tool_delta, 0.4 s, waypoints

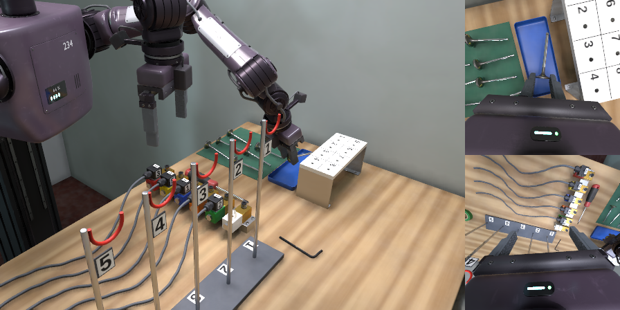R -111 338 669, 0 100 0, 30 0 95, 110. L 168 569 946, 32 92 23, 57 1 -82, 29. Base. Camera 640, 1 51 86, 100 -2 0

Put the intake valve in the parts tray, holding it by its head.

R501500500500500500500 L496500510500500500471 B500500500
